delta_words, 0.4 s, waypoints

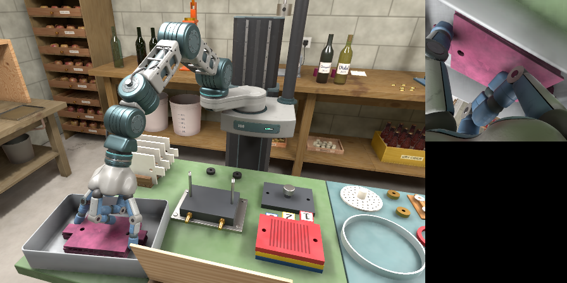R -249 478 440, -19 89 -41, 91 0 -42, 148, tips 0 -87 160, -23 0 97, 0 81 159, 14 0 130. Base. Camera 510, 0 48 88, 100 -1 0

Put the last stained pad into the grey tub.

R right 0 open 12t500484494i499500501m500503501r502500498 B500500500
